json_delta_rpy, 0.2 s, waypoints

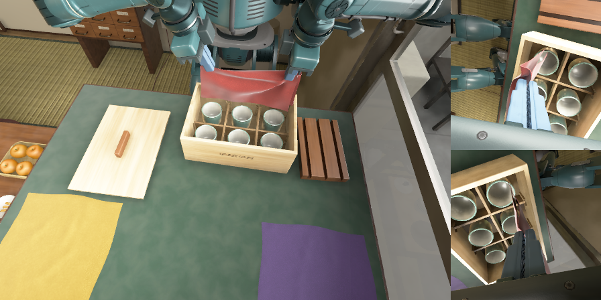R 362 -33 956, -21 31 -93, -97 3 24, 2. L 364 160 955, -24 -4 -97, 97 -2 -24, 2. Base. Camera 828 56 1342, -52 -5 -85, -12 99 2

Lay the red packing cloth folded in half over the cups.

{"right": {"position": {"x": -2.1, "y": -0.1, "z": -12.6}, "rotation": {"roll": 0.0, "pitch": 0.6, "yaw": 0.0}, "grip": 0.00}, "left": {"position": {"x": -2.0, "y": 0.1, "z": -11.8}, "rotation": {"roll": -0.4, "pitch": 0.5, "yaw": 0.0}, "grip": 0.00}, "base": {"forward": 0.1, "left": 0.1, "turn_left": 0.0}}
